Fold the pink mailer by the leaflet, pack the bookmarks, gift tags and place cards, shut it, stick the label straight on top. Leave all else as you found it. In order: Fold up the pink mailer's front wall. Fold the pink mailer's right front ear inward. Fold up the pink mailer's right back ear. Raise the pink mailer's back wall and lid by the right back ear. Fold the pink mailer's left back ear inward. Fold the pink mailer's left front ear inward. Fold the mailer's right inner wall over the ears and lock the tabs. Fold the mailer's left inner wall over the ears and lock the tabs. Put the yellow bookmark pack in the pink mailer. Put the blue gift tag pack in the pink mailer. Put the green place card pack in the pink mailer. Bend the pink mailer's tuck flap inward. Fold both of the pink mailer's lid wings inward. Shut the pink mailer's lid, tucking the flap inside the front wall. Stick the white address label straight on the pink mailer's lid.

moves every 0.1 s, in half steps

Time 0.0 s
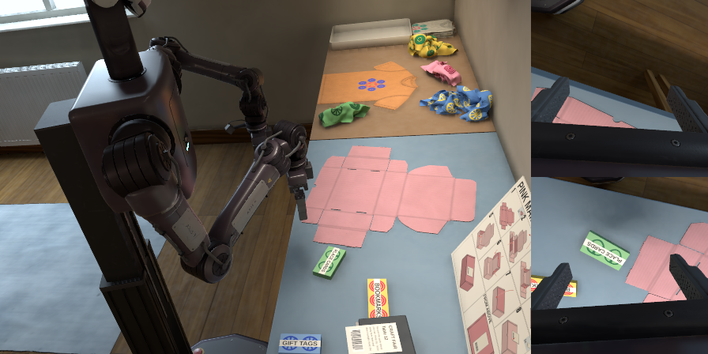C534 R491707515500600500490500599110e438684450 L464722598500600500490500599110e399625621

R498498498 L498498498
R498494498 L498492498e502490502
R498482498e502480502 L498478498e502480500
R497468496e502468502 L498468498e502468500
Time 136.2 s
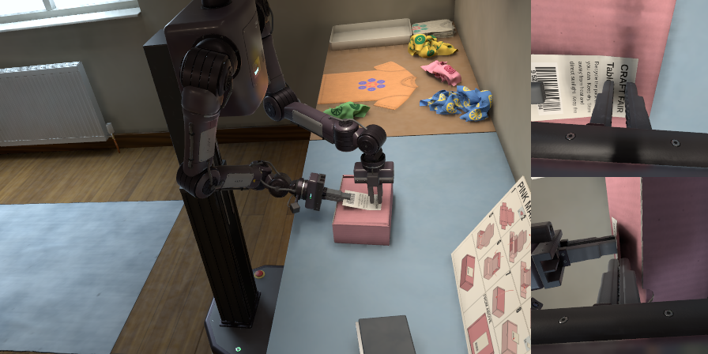C534 R528735552595521477479598505000e427677521 L547738548502600499597497475012e484677613

hold
hold
R498496502500502500514
R498494502
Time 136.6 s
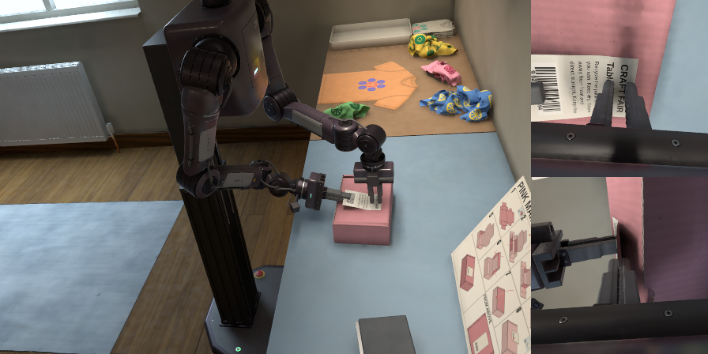C534 R528734552595521476480598505000e427677521 L547737548503600499597497475012e484677613

R496492503
R494492501
R490494503
R488496504
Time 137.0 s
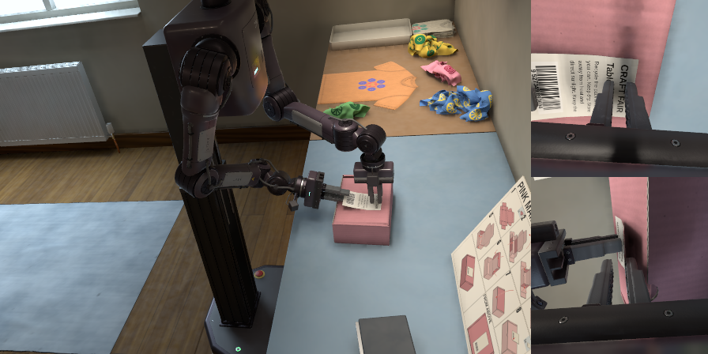C534 R527733553595521476479598505014e426676521 L547738548503600499597497475012e484677613

R469492506
R448488501500500500507
R445480465 L496496503
R454474428500500498507 L491484505
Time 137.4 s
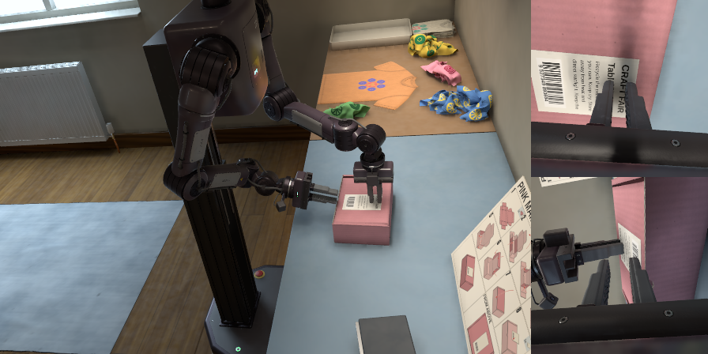C534 R517730548595521476479598505027e419674516 L547737548502600499597497475013e484677613

R461472406 L467482509
R462472402500500498507 L445496514
R463472404e477462408 L455516512
R465474406500500500505 L479522509
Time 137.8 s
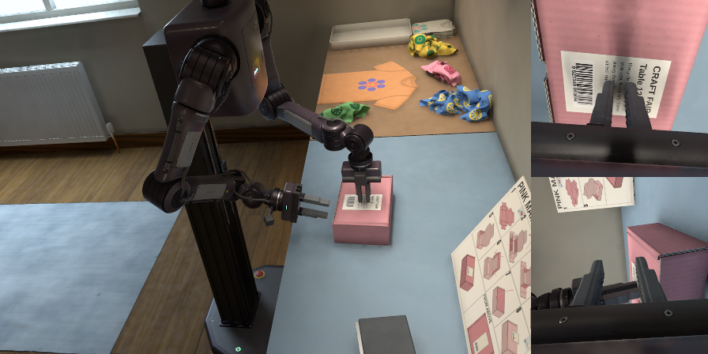C534 R509724527595521476480598505040e412667496 L538738550503600499597497475013e479679619

R472476417 L492502503
R478480430 L490480503
R487488461 L469476510
R493496491 L448488517
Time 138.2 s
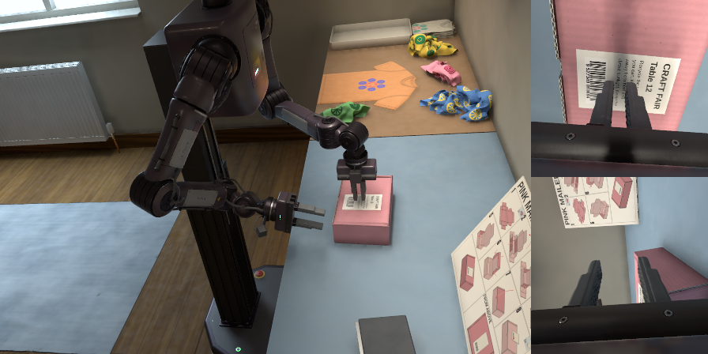C534 R506721514595521477479598505040e409659483 L534735551502600499597498475013e478679622

L456506514
R499498504 L479518507
L494522503
L498518500
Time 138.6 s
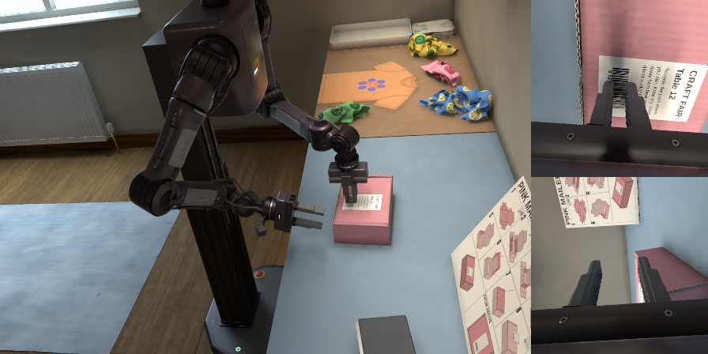C534 R506721514595521476480598505040e409659484 L529738553502600499597497475012e474680625

L500510500
L498508502
L498508502500500500500
hold
hold
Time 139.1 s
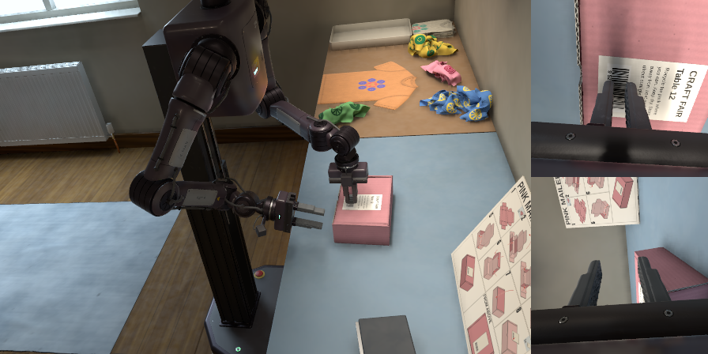C534 R506721514595521476480598505040e409659484 L529738553503600499597497476012e475680625

hold
hold
R500498502
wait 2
R500500502 L498478502500500500540
L501448508500500500540
L509434533500500500540e514500526
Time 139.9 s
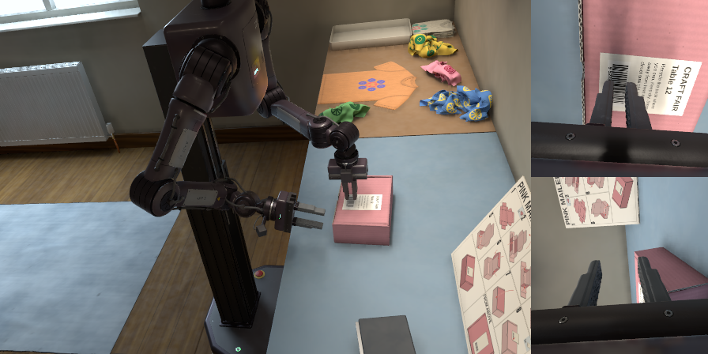C534 R506721514595521476480598505040e410659484 L530733553503600499597497476013e476680626

L515442565500500500540e503500540
L522458588498500500540e484498549
L526474601500500500540
L527480605
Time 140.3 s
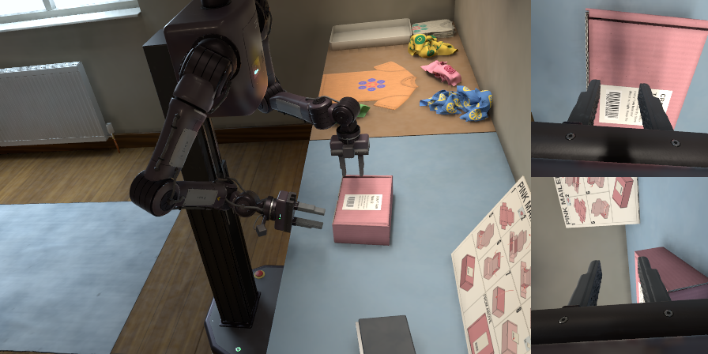C534 R506721515595521476480598505040e409659484 L534723571503600499597497476049e473679636

L526480603
L526480603
L526480601
L522482590
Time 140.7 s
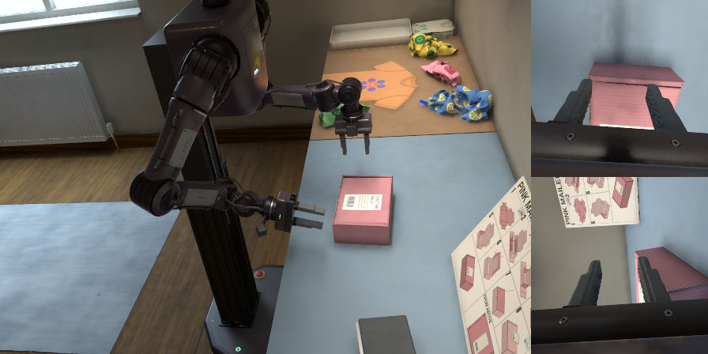C534 R506721515595521476480598505040e409659484 L540719593503600499597497476060e465679641

L518486574
L510492545
hold
hold
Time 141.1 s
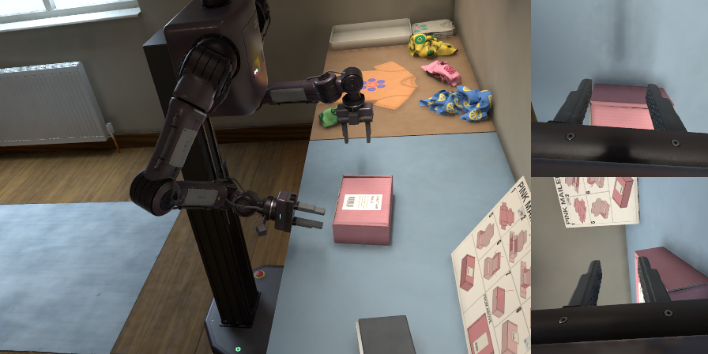C534 R506721515595521476480598505040e410659484 L543717604503600499597497476060e462678641

hold
hold
hold
hold
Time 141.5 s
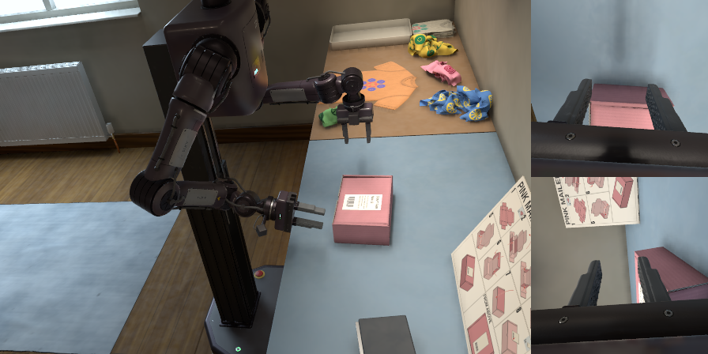C534 R506721515595521476480598505040e410659484 L543717603503600499597497476060e462678641

hold
hold
hold
hold
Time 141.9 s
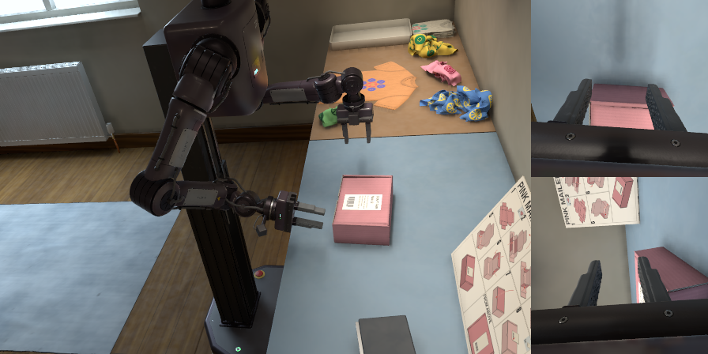C534 R506721515595521476480598505040e410659484 L543717603503600499597497476060e462678641

done
